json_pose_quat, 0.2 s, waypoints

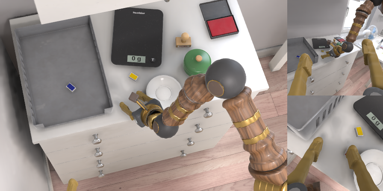R 515 -300 48, 68 -24 -70, -34 -94 0, 49. L 423 28 322, 17 -98 -7, -89 -18 42, 100. Camera 278 142 1479, 14 -31 -94, -83 -55 6
{"right": {"position": [0.515, -0.300, 0.048], "rotation": [0.068, 0.907, -0.157, 0.384], "gripper": 0.049}, "left": {"position": [0.423, 0.028, 0.322], "rotation": [0.540, 0.648, -0.341, 0.416], "gripper": 0.100}}

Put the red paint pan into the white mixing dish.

{"right": {"position": [0.515, -0.311, 0.052], "rotation": [0.026, 0.921, -0.062, 0.383]}, "left": {"position": [0.422, 0.027, 0.322], "rotation": [0.539, 0.648, -0.341, 0.417]}}
